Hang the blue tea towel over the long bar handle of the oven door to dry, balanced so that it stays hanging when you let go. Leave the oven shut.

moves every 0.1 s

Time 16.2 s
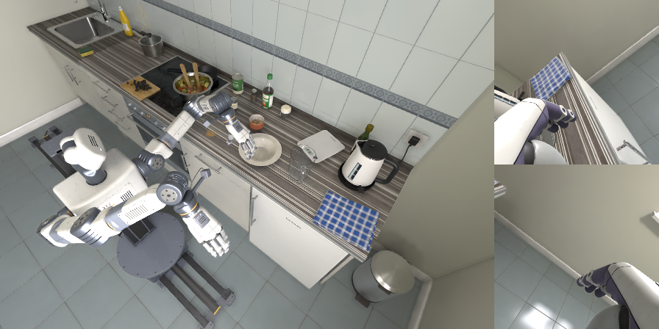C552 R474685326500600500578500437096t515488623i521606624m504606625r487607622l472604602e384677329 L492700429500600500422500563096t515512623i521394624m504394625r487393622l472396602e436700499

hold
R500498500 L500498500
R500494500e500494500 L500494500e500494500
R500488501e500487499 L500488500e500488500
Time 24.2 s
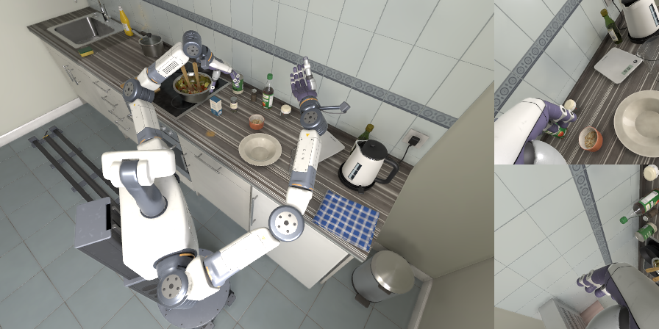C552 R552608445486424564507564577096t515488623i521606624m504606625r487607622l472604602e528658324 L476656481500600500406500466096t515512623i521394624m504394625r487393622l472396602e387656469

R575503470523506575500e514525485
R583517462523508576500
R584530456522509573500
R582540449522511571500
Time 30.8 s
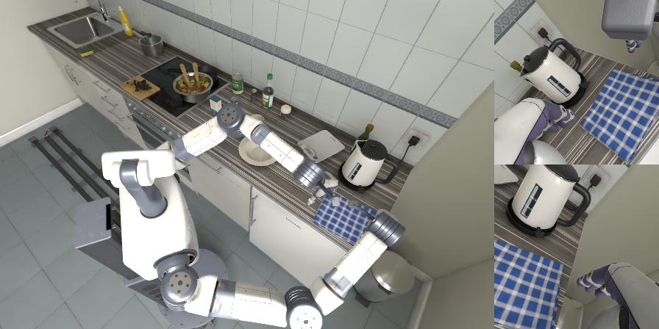C552 R611702340500600500574500568096t515488623i521606624m504606625r487607622l472604602e540691276 L569690365499600498415499447096t515512623i521394624m504394625r487393622l472396602e490643413

hold
hold
hold
R503506501t500505501i500495501m500495500r500495500l500497502 L503509501t500496501i500505501m500505500r500505500l500503502e505509502
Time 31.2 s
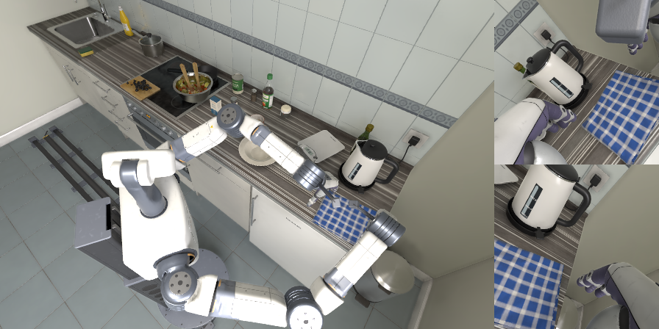C552 R611702340500600500574500568096t515488623i521606624m504606625r487607622l472604602e540691276 L569689365500600500416500446096t515512623i521394624m504394625r487393622l472396602e490642412

R506513502499499500500t500510501i500490501m500489500r500489500l500492504 L507519502t500490501i500510501m500511500r500511500l500508504e510520504
R511523504499498501500t500512501i500486501m500488500r500488500l500491504 L513531504500499501500t500489501i500514501m500512500r500512500l500509504e515533504
R514529506498498502500t500513500i500488500m500488500r500488500l501492504 L517539506499498502500t500487500i500512500m500512500r500512500l501508504e517542503
R515535506498498502500t500512500i500489500m500488500r500488500l501492503 L518546507499498502500t500488500i500511500m500512500r500512500l501508503e516547502
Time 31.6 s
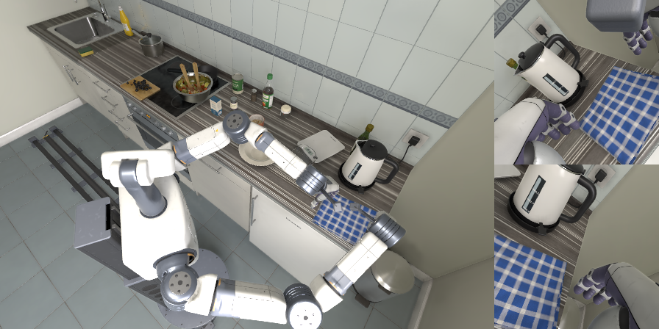C552 R615709341499600499572502569075t515502624i521590626m504593625r488593622l472595607e540693279 L573699367499600499417498445075t515499624i521410626m504407625r488407622l472405607e495653413

R514539506t500512500i500489500m500488500r500488500l500482502 L517549506t500488500i500511500m500512500r500512500l500512502e513544501
R512541504t500513500i500489500m500488500r500488500 L514550506500499501500t500488500i500511500m500512500r500512500l500514501e510545501
R510541503500499500500t500506500i500494500r500493500l500494500 L512550504t500495500i500501500m500501500r500505500l500506500
R507542502t500508499i500496499m500498499r500495500l500499500 L509552503t501484498i500507499m500503499r500505500l500504500
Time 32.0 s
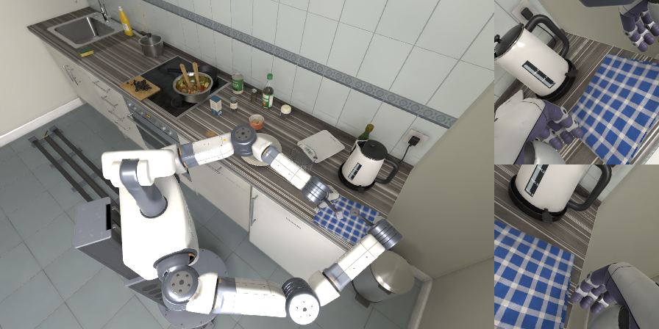C552 R620725343497600497571504570047t515516624i521578626m504578625r488578622l472578609e539698283 L579719369496600499417496444049t515485624i521421626m504420625r488421622l473420609e499671413

R504541502t500502500i500496500m500496500r500496500l500498500 L507551502t500497500i500505500m500505500r500505500l500504500e503538500
R501537501t500503500 L504548501t500498500m500505500
R500531500t501509499i500494500m500497500 L502542501m500504500
R500522500t500501500i500499500 L501531500t500489498i500506499
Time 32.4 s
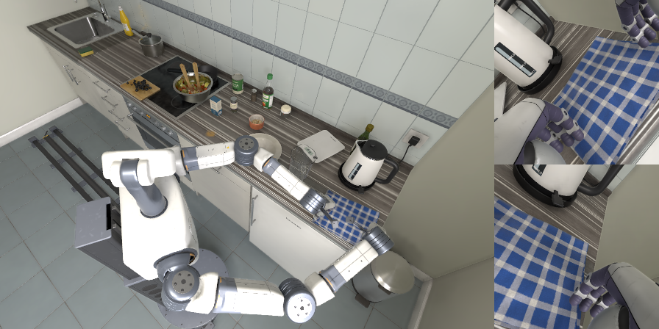C552 R621740344497600497571504570037t515521624i521573625m504574625r488574622l472576609e538704284 L581738370496600499417496444040t515480624i521426626m504425625r488426622l472424609e500684413

R500515500 L500522500t500501500i500501500m500500501
R500508500 L499512500t500503500i500499500m500501500
hold
hold
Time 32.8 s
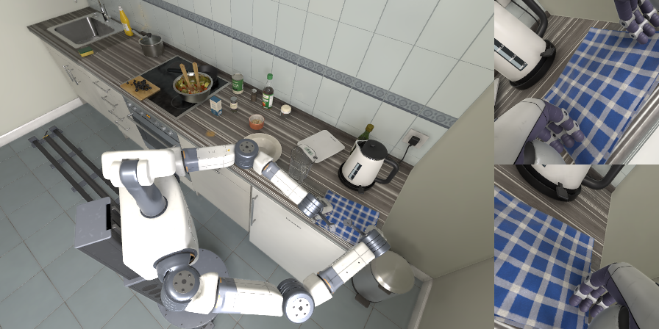C552 R621744344497600497571504570038t515520624i521573625m504574625r488574622l472576609e537706284 L581744370497600499417497444038t515480624i521427625m504426625r488426622l472424609e500687412

hold
L500500500
R500505500 L500505500499500499500
R500509500500501500500 L500510500
R500513500 L500513500
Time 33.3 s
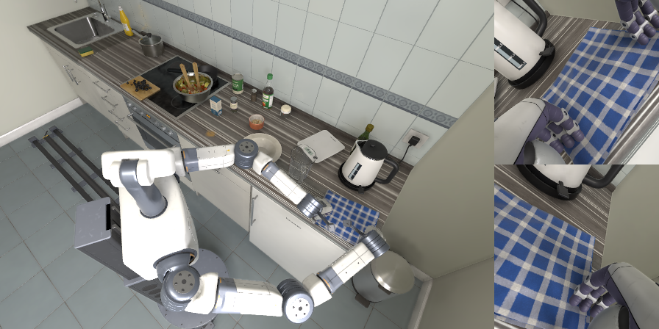C552 R621746343497600497571504570038t515520624i521573625m504574625r488574622l472576609e537707284 L581746370498600498417497444039t515480624i521427625m504426625r488426622l472424609e500688413

R500512500 L500512500
R500510500 L500509500
R499505499 L500506500
R496503496 L499504499
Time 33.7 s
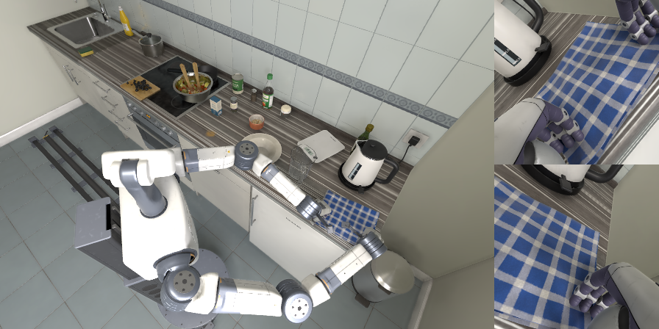C552 R621749344497600498571504570038t515520624i521573625m504574625r488574622l472576609e537709284 L581749370498600498417497444039t515480624i521427625m504427625r488426622l472424609e500690413

R493503491 L498504497
R490503485500500500500 L497504496
R488504483501500499500m500499501 L496503494500500500500i500499500
R489505485505499496500 L494505494503501495500
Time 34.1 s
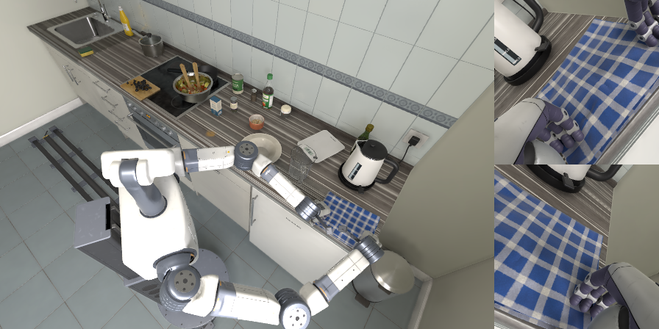C552 R618749340498600498572503570039t515520624i521574626m504574625r488574622l472576609e535712277 L580749369498600498417498444038t515480624i521427625m504427625r488426622l472424609e500691413

R492506489509498491500 L493506494507502490500
R494507491511498489500 L493506494509502486500m500499501
R495507492513498488500 L494506494510502485500
R495506493513498488500 L494506494510502485500
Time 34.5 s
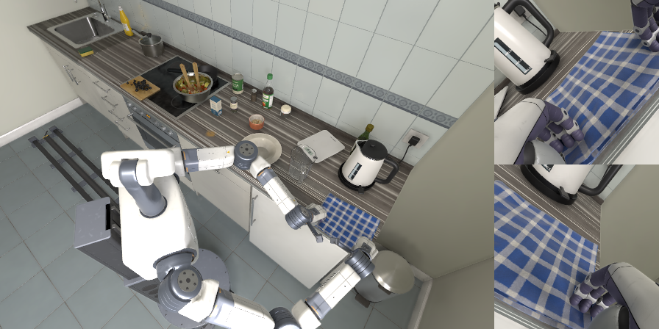C552 R615750336513598512569482571039t515520624i521574626m504574626r488574622l472576609e529720264 L578751367515598509417518446039t515480624i521426625m504426626r488425622l472424609e500691414

R496506493513498488500 L494506495509503485500
R496506493513498488500 L494505495509503485500m500501500
R496506494514498488500 L494505496509503484500
R496505494514498487500 L495505495509502484500
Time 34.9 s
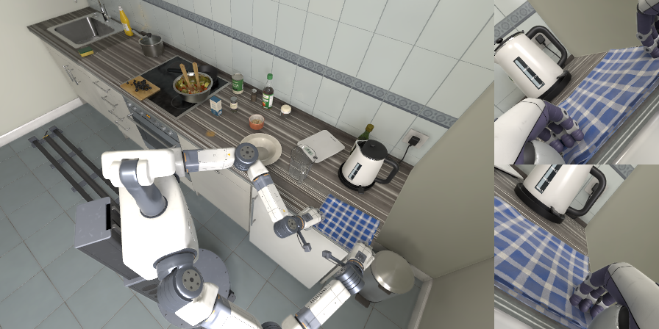C552 R614752334528591530562459567039t515520624i521574626m504574626r488574622l472576609e521728256 L577752366536591521422541453039t515480624i521426625m504426626r488426622l472424609e500693412

R496505494514499488500m500499499 L495505495509502484500
R497505494514499488500 L496504496509503484500
R497506495514498488500 L496505496509503484500
R498507496514498488500 L496506497509502484500
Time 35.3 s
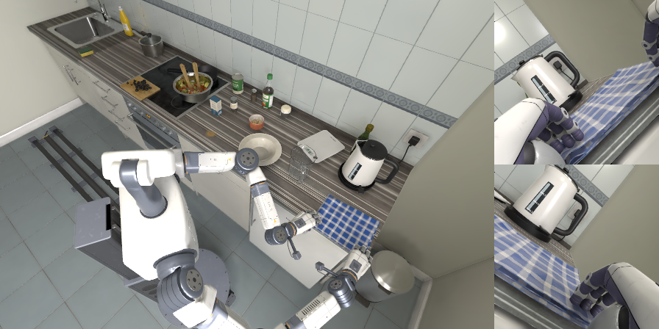C552 R613753333541578547552438559038t515520624i521573626m504573625r488574622l472576609e513735253 L576753364555578529431562463039t515480624i521426625m504426626r488426622l472424609e500697409

R498509496514498488500 L496508497508502484500
R498509496514498488500 L497509497508503484500
R498509496513499488500 L498508497508503485500
R498506497508499492500 L498506498505501490500
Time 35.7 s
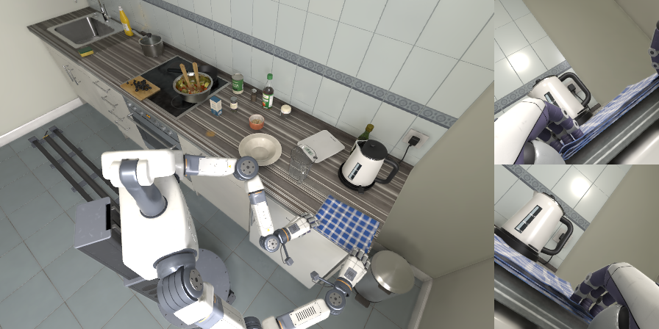C552 R612755332549563560541422548039t515520624i521574626m504574625r488574622l472576609e504748263 L575755363570563535444578472039t515480624i521426625m504426626r488426622l472424609e499703404

R499504499 L499503499i500501500
Lm500501499
Rm500498500
Ri500497499
R501500501 L501499500
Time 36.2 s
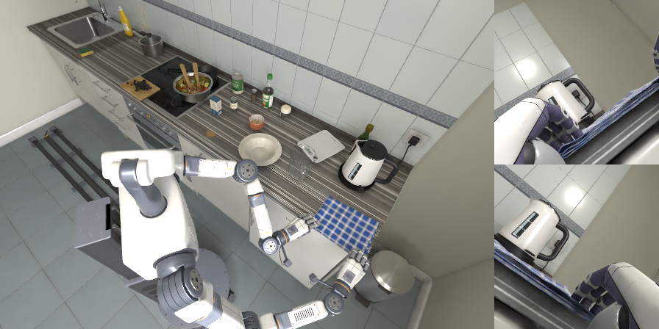C552 R612756332552557563536418544040t515520624i521575625m504575625r488575622l472576609e503750266 L575756363574557536449582474040t515480624i521426625m504425625r488426622l472424609e499705403

R500498501498500501500m500497500 L501497500499500501500m500502500
R502496502496500503500 L502495502498500504500i500502500e500498508
R504495505494500505500i500498500 L503494505497500507500i500501500m500501500e499498515
R506495507493500506500 L505495507497500508500e498499517
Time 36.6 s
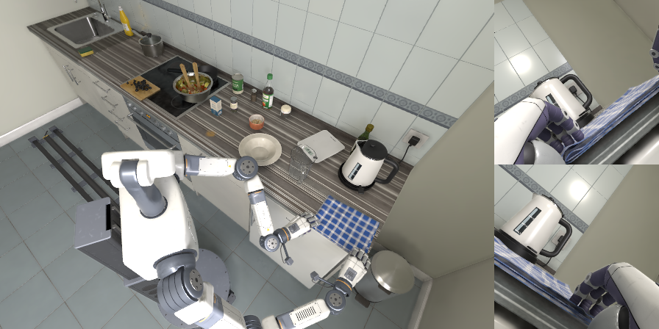C552 R613755333550563560540422548037t515520624i521572625m504572625r488574622l472576609e505748263 L576754364570563535444578472038t515480624i521427625m504427625r488426622l472424609e499704406

R506498508493500506500i500500501 L506498508496501507500i500499500m500499500e498499515
R505500506495500504500i500501500m500501500 L506501506497501506500e497503512
R503503504497500503500i500501500 L504503504498500504500e496507508
R502504502498500502500 L502504502499500503500e497508504
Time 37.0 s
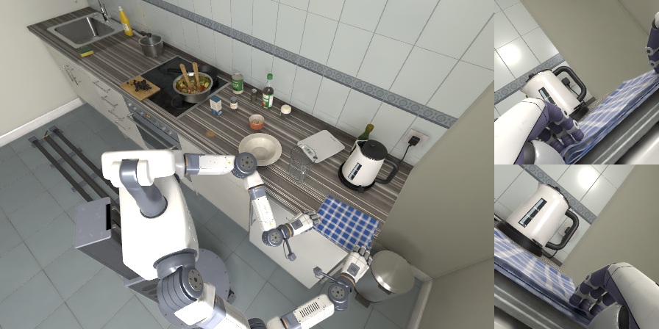C552 R614755335546569556544427553038t515520624i521573625m504574625r488574622l472576609e509743260 L577755366565569532438572469039t515480624i521426625m504426625r488426622l472424609e498705411

Rm500501500 L501503501
R500503499500500500500 L500503500500500499500
R499504498502500498500 L499503498501500497500e498508498
R497505497504499497500 L497503496502500495500e497512497
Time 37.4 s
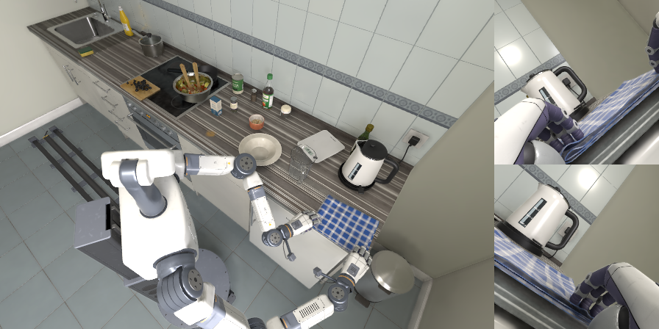C552 R614755334547567557543426552040t515520624i521575625m504575625r488574622l472576609e509743260 L577755366566567532440574470040t515480624i521426625m504426625r487425622l472424609e497707411

R496505495506500495500m500499500 L496504495503500493500i500501500m500501500e497515494
R495505494507500494500 L495504494504500492500e496516493
R495505493507500494500i500498500m500498500 L495504493504500492500r500502499e496516491
R496504494505500496500i500497500 L496503493503500494500m500502500r500503499e497512492
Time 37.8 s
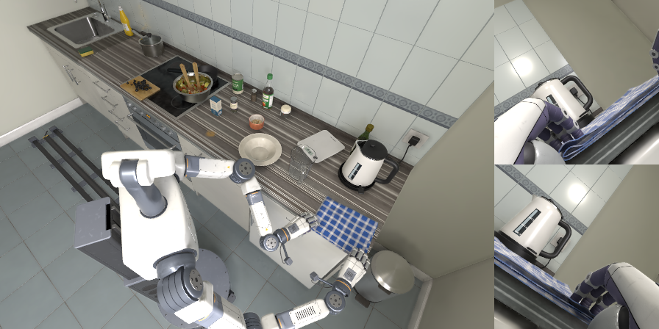C552 R613756333551559562538420546040t515520624i521575625m504575625r488575622l472576609e504749265 L576756364572560535447580474040t515480624i521426625m504426625r487425622l472424609e496712409

Rm500497500
Li500502500
hold
Rr500499499
Rr500495500l500496500 Lt500497501i500503500m500504500r500504500l500503500
R500502499t500506499i500496499m500497499r500494500l500494500 L500501499t500495500i500504500m500502500r500507500l500506500
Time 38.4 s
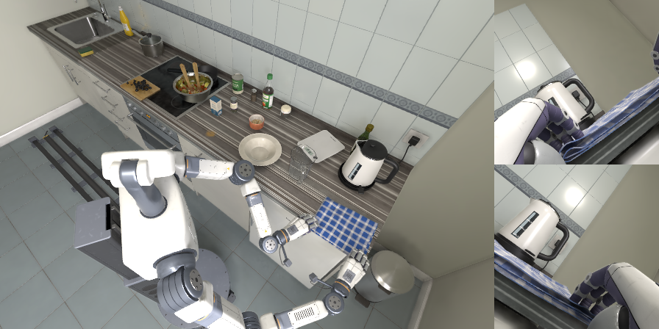C552 R612756332552557563536418544039t515520624i521574626m504574626r488573622l472574609e503750266 L575756363574557536449582475037t515479624i521427626m504427626r487426621l472426609e495714408

R500500499t500504500i500494499m500494499r500496500l500496500 L500500499t500497501i500505500m500505500r500504500l500504500e497505502
R500500499t500504501i500495500r500497500 L500499499t500496499i500504499m500503499r500507500l500505500e496508503
R500500500t500504500i500497500m500498500r500496500l500498500 L501499499t501487497i500509498m500506498r500506500l500505500e496508503
R500500500t501516496i500491498m500495499r500495500l500497500 L501499499t500497499i500503499m500502499r500506500e497507502
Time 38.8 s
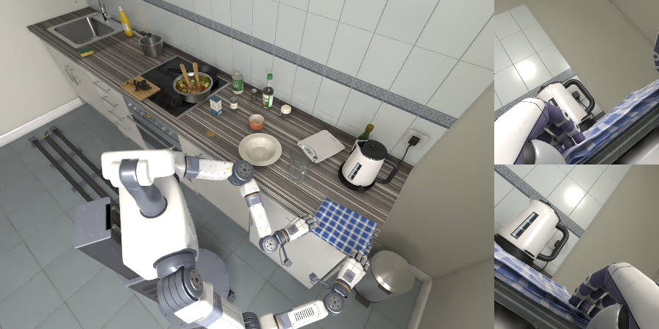C552 R612755332552557563537418544029t515527624i521570625m504571625r487569622l472570609e503750265 L575755363574557536449582475022t516469623i521432625m504431625r487433622l472432609e494716408

R500499500t500505500i500495500m500495500r500494500l500495500 L501498499t500491498i500506499m500503499e497506502
R500498499i500496500m500495500 L500498499t499502502i500503501m500503501l500501500e497506502
Rt499498502i500496500m500495500r500494500l501495500 L500498498t499501502r500504500l500504500e497506501
R500499500t500501501i500495500m500495500 L500498498t499501502i500504501m500504501e497507501
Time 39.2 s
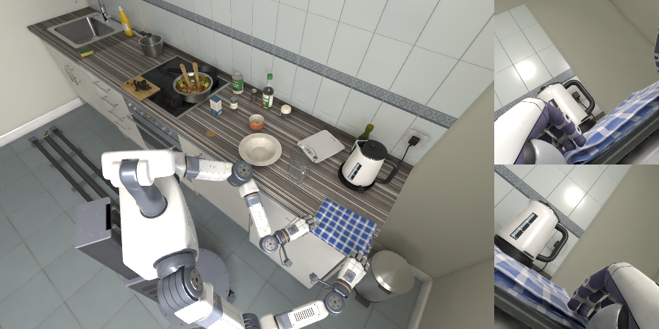C552 R612754332552557563537418544019t515531625i521565625m504566626r487564622l472564609e503750265 L575754362574557536449582475020t515470624i521435626m504434626r487437622l472436609e493718409

R500498500t500504500i500495500m500495500r500494499l500496500 L501497499t500496500i500507500m500505500r500506500l500505500e497507501
R501498500t500504500i500495500m500494500l500497500 L501497500t500495500m500506500e497506501
R501498500t500505500i500494500m500494500r500494499l500495500 L501498500t500495500i500507499m500506500r500505500l500504500e496506501
R500499500i500494500m500494500 L500499499t500495500m500506500e496507500
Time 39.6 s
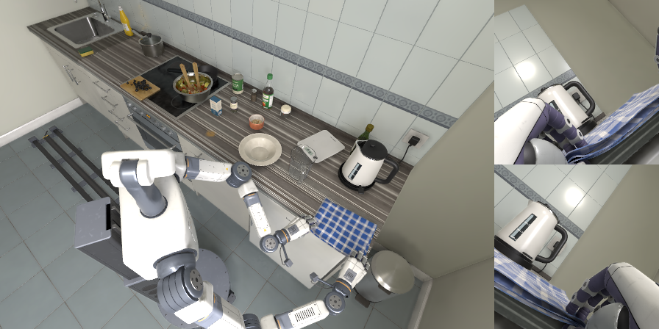C552 R612753332552557563537418544008t515536625i521560626m504560626r487558622l472559609e503749264 L575753362574557536449582475008t515464625i521442626m504440626r487442622l472441609e492720410

Rt500507498i500495499m500496499r500495500l500496500 L501499499t501490497i500507498m500503499r500506499l501506500e497507500
R500501500t502519493i499489496m500493497r500495500l500495500 Lt502479491i499513495m500507496r500507499l501506500e498505500
R501501500t502524490i499486495m500492496r500495500 L501500500t502478490i499514494m501507496
Rt502517493i499489496m500493497 Lt501484494i499512496m501506498
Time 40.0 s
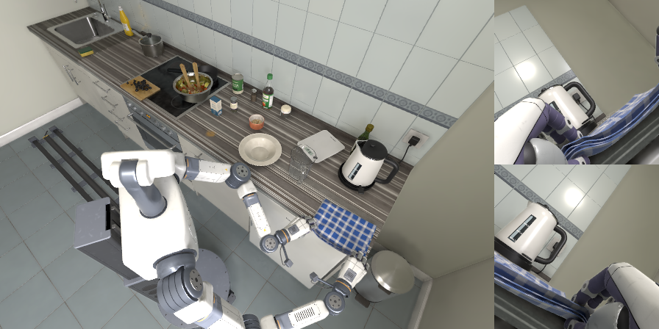C552 R612752332552557563536418544000t515543623i521558626m504557625r487553622l472554609e503749264 L575752362574557536449582475001t516459623i521444625m504443625r487448622l473447609e491722410

Rt502517492i499488495 Lt502481492i499514495l500501500
Rt504527486i499482492m501490496 Lt504471485i498519492m500509496
R501502500499500501500t504530483i499480491m501489495 L500500500499500501500t504469483i498521491m500510495r501502500
R499496499496500502500 L499495500497499503500t505468483e498503503
R498489499493499504500 L498488500495498506500i501522490l500501500e496506504
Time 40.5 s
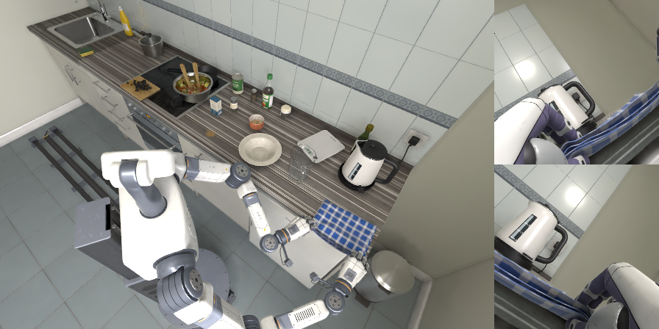C552 R612752332552559562537419545000t513544623i516558625m504556625r487551622l472553609e504749262 L575752362573559535448581473000t516459623i522444626m504444625r488449622l473448609e491723410

R497479499489498507500 L497480498492497510500m501510496r500502500e495506504
R495471499487498509500 L495473498489496513500t503468482l500502500
R492467499485498510500 L493469499488496514500i496522490
R489469500484498511500 L491468500488496515500e509482503
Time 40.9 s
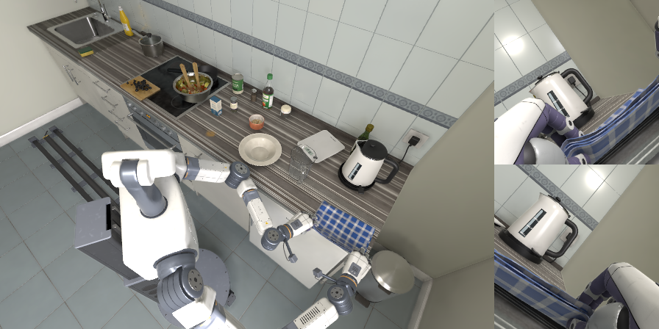C552 R610744331545571554543430557000t513544623i516558625m504556625r487551622l472553609e511733247 L573744361563572531439570462000t517458623i523444626m504448624r488451622l472449609e490723411

R487470501484498512500 L489469502489496516500e513471506
R485471503485499513500 L488469504490496517500r500501500e514464508
R482471505485499513500 L485470506490496517500e511467509
R480471506485500513500 L483471508490496517500e507476508
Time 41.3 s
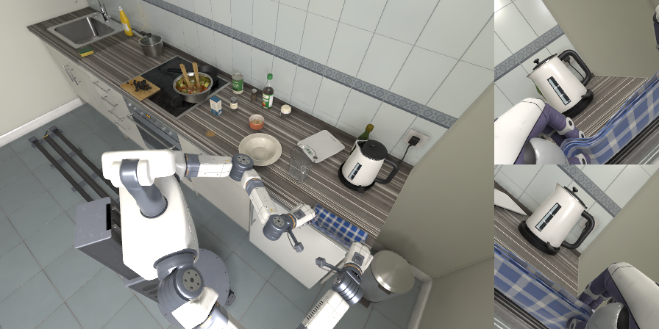C552 R604733331531587538551451571000t513544623i516558625m504556625r487551622l472553609e519718242 L568733362544587522429549450000t517458623i523445626m505448624r488452622l472450609e495711414

R477472507485500513500 L481472510491497518500e503484509
R475472508485501513500 L481472512491498518500e503481510
R469472510486503513500t506530483 L476473515492500517500e501474519
R462475511487504512500 L471476517493502516500i496522490e498470528
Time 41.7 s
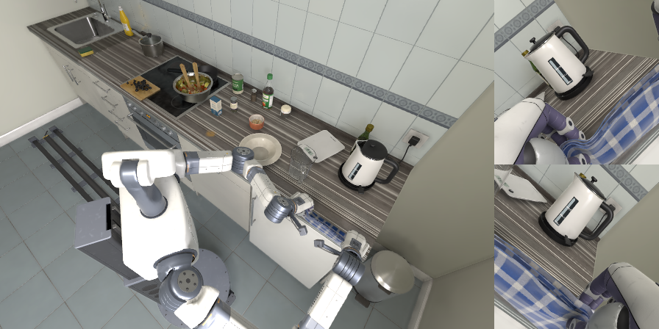C552 R593721333514598516559479578000t513543623i516558625m504556625r487551622l472553609e525708246 L559721366520598509421521442000t517458623i523445626m505448624r488452622l472450609e496703419

R454480512490506510500 L465480520495505514500e493467537
R449485513492508508500 L461485522496507511500t503468483e488465542
R446490513495509506500 L459490524498509508500i497523490e482465546
R445493513497509504500 L459494523499509506500e478465545
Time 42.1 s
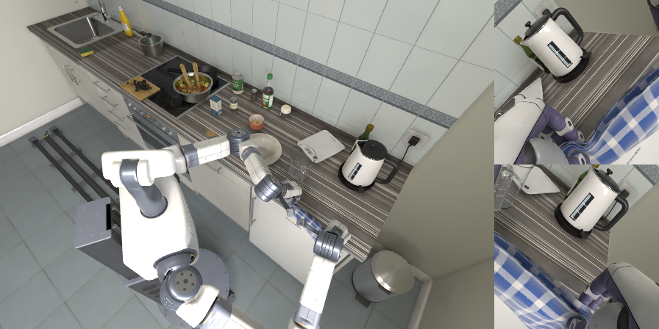C552 R573715337504600504568494573000t513544623i516558625m504556625r487551622l472553609e528704248 L543714373505600503415506448000t516458623i522444626m505448624r488452622l472450609e492690435

R445495513497510504500 L459496523499510504500m500507496
R448496512498510503500e506498508 L461496521499510504500e471470540
R458496511498508502500e508496512 L469497518499508503500e474469533
R468498508498506502500 L477497514499506503500e477472525
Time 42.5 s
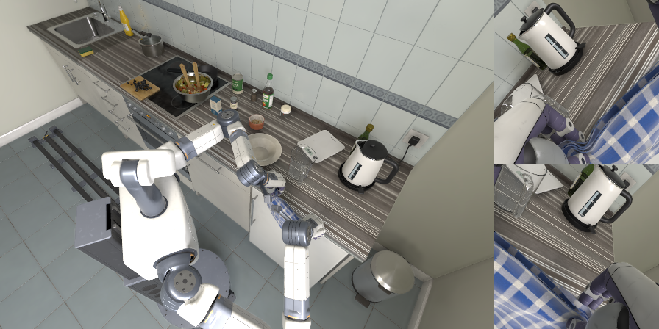C552 R553713342501600501577498564000t513544623i516558625m504556625r487551622l472553609e530702251 L528713382501600501409502460000t516457623i523444627m504448624r488452622l472450609e481678450

R482498504 L487499506e487488514
L496500502e495494505
L501500500
hold
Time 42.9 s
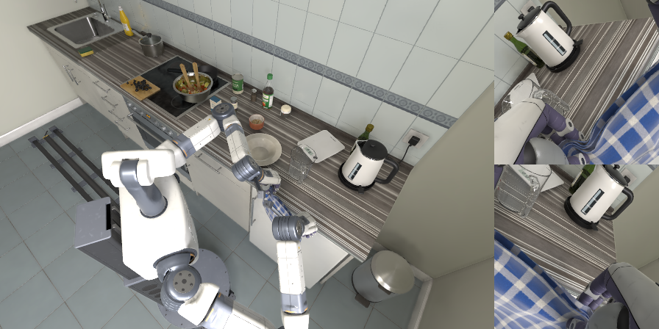C552 R549713343500600500579500561000t513544623i516558625m504556625r487551622l472553609e531702253 L525713383500600500407500462000t516457623i523444627m504448624r488452622l472450609e478675453

hold
hold
hold
hold
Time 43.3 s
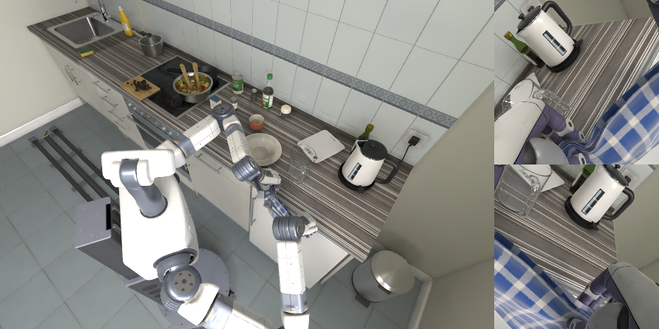C552 R548713343500600500579500562000t513544623i516558625m504556625r487551622l472553609e531702253 L525713383500600500407500462000t516457623i523444627m504448624r488452622l472450609e478675453

hold
hold
hold
hold
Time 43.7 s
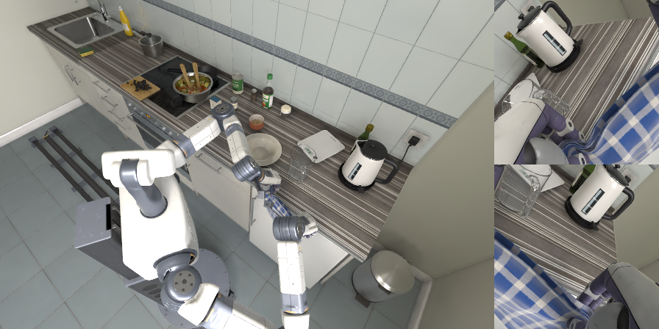C552 R549713343500600500579500562000t513544623i516558625m504556625r487551622l472553609e531702253 L525713383500600500407500462000t516457623i523444627m504448624r488452622l472450609e478675453

hold
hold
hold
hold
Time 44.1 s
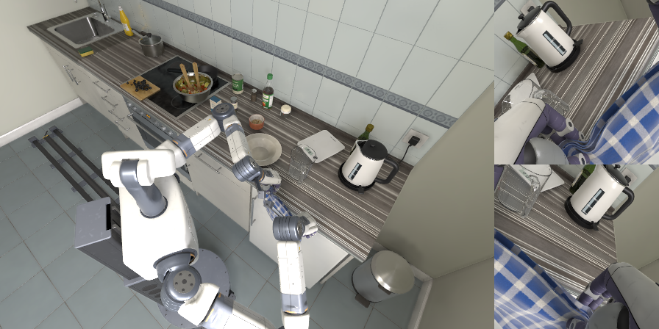C552 R549713343500600500579500562000t513544623i516558625m504556625r487551622l472553609e531702253 L525713383500600500407500462000t516457623i523444627m504448624r488452622l472450609e478675453

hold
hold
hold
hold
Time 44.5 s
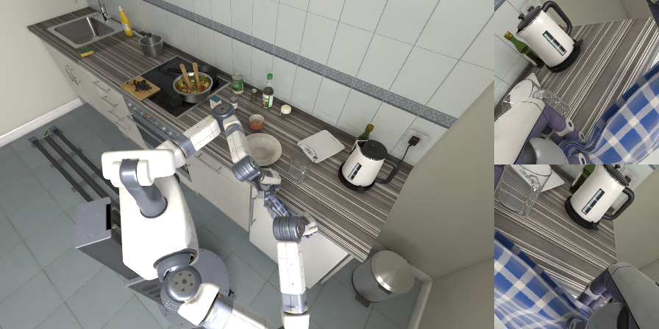C552 R549713343500600500579500562000t513544623i516558625m504556625r487551622l472553609e531702253 L525713383500600500407500462000t516457623i523444627m504448624r488452622l472450609e478675453

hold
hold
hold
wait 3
B499501500
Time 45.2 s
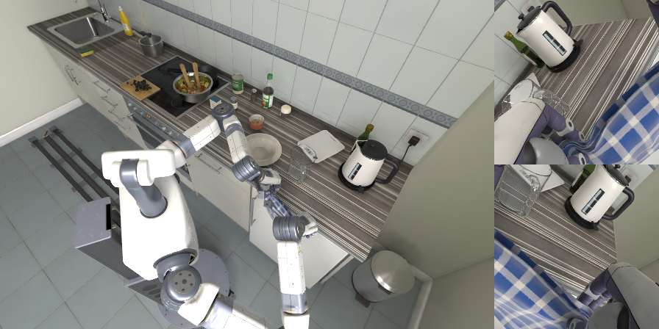C552 R549713343500600500579500562000t513544623i516558625m504556625r487551622l472553609e531702253 L525713383500600500407500462000t516457623i523444627m504448624r488452622l472450609e478675453

B497504501
B495508502
B493513503
B491517504
